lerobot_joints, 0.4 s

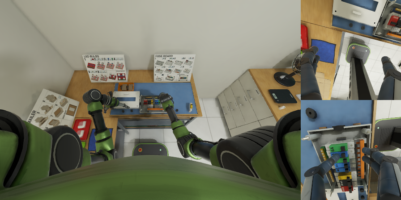R joints -17 3 78 -15 -44 -156, 528 -106 101, 0 0 -100, -100 -1 0, 54, tips 0 -36 146, 12 35 146, -12 35 146. L joints 17 -9 124 43 -112 99, 394 247 294, 4 2 -100, 16 -99 -1, 126, tips 0 84 140, 12 -83 141, -12 -83 142. Torso joints 842. Base. Head 0 63. Camera 96 1 1027, 45 0 -89, 0 -100 0
{"right_j1.pos": -16.8, "right_j2.pos": 3.4, "right_j3.pos": 78.4, "right_j4.pos": -15.1, "right_j5.pos": -43.9, "right_j6.pos": -156.1, "right_grip.pos": 43, "right_thumb_x.pos": 0.0, "right_thumb_y.pos": -36.4, "right_thumb_z.pos": 145.7, "right_index_x.pos": 11.5, "right_index_y.pos": 34.8, "right_index_z.pos": 146.4, "right_middle_x.pos": -11.5, "right_middle_y.pos": 34.8, "right_middle_z.pos": 146.4, "left_j1.pos": 17.5, "left_j2.pos": -8.6, "left_j3.pos": 123.8, "left_j4.pos": 43.2, "left_j5.pos": -112.5, "left_j6.pos": 99.2, "left_grip.pos": 100, "left_thumb_x.pos": 0.0, "left_thumb_y.pos": 84.1, "left_thumb_z.pos": 140.2, "left_index_x.pos": 11.5, "left_index_y.pos": -82.5, "left_index_z.pos": 141.4, "left_middle_x.pos": -11.5, "left_middle_y.pos": -82.8, "left_middle_z.pos": 141.6, "t1.pos": 841.5, "forward.pos": 0.0, "left.pos": 0.0, "turn_left.pos": 0.0, "pan.pos": 0.0, "tilt.pos": 62.9}

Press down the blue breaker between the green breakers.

{"right_j1.pos": -16.7, "right_j2.pos": 3.5, "right_j3.pos": 77.6, "right_j4.pos": -15.1, "right_j5.pos": -43.5, "right_j6.pos": -156.1, "right_grip.pos": 43, "right_thumb_x.pos": 0.0, "right_thumb_y.pos": -35.7, "right_thumb_z.pos": 145.8, "right_index_x.pos": 11.5, "right_index_y.pos": 34.3, "right_index_z.pos": 146.4, "right_middle_x.pos": -11.5, "right_middle_y.pos": 34.3, "right_middle_z.pos": 146.5, "left_j1.pos": 17.4, "left_j2.pos": -8.6, "left_j3.pos": 123.8, "left_j4.pos": 43.2, "left_j5.pos": -112.5, "left_j6.pos": 99.3, "left_grip.pos": 100, "left_thumb_x.pos": 0.0, "left_thumb_y.pos": 84.3, "left_thumb_z.pos": 140.0, "left_index_x.pos": 11.5, "left_index_y.pos": -82.8, "left_index_z.pos": 141.2, "left_middle_x.pos": -11.5, "left_middle_y.pos": -83.1, "left_middle_z.pos": 141.4, "t1.pos": 841.4, "forward.pos": 0.0, "left.pos": 0.0, "turn_left.pos": 0.0, "pan.pos": 0.1, "tilt.pos": 62.9}
